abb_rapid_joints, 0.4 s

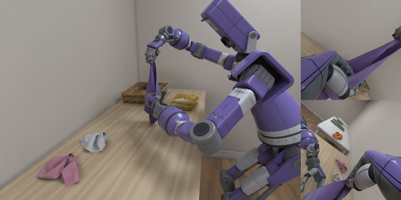R joints 134 42 -75 86 116 -65 -31, 562 -63 1193, 23 20 -95, 22 94 26, 0, tips 13 43 124, 18 52 126, 3 47 125, -12 47 122. L joints 72 43 -58 104 130 -14 18, 524 -29 1008, -18 -98 0, -98 18 0, 24, tips 15 -27 124, 21 -66 126, 4 -66 125, -13 -67 122. Torso joints 396. Base. Camera 264 1041 1333, 26 -92 -30, -96 -27 -3
T_ROB_R: MoveAbsJ [133.6,41.6,-75.1,86.0,116.4,-64.7,-31.2], vmax, fine, tool0;
T_ROB_R: g_MoveTo 0.0;
T_ROB_R: Set_thumb [13.5,42.7,124.3];
T_ROB_R: Set_index [17.5,51.6,125.8];
T_ROB_R: Set_middle [3.4,46.5,125.2];
T_ROB_R: Set_ring [-12.5,46.7,121.9];
T_ROB_L: MoveAbsJ [72.2,42.9,-58.0,103.6,130.4,-14.1,17.9], vmax, fine, tool0;
T_ROB_L: g_MoveTo 23.9;
T_ROB_L: Set_thumb [14.9,-27.2,124.0];
T_ROB_L: Set_index [21.2,-66.0,125.5];
T_ROB_L: Set_middle [3.9,-66.2,125.0];
T_ROB_L: Set_ring [-12.8,-67.1,121.6];
Set_torso [395.7];
Set_base [0.0,0.0,0.0];

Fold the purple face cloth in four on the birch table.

T_ROB_R: MoveAbsJ [133.5,41.6,-75.1,85.9,116.4,-64.7,-31.3], vmax, fine, tool0;
T_ROB_R: Set_thumb [17.1,64.6,114.9];
T_ROB_R: Set_index [19.9,35.2,119.2];
T_ROB_R: Set_middle [4.6,40.8,121.9];
T_ROB_R: Set_ring [-12.4,47.5,121.1];
T_ROB_L: MoveAbsJ [66.4,37.8,-50.2,94.1,132.9,-28.7,8.4], vmax, fine, tool0;
T_ROB_L: g_MoveTo 24.3;
T_ROB_L: Set_thumb [15.1,-27.1,124.0];
T_ROB_L: Set_index [21.2,-66.9,125.4];
T_ROB_L: Set_middle [3.9,-66.2,124.5];
Set_base [0.0,-0.1,0.0];
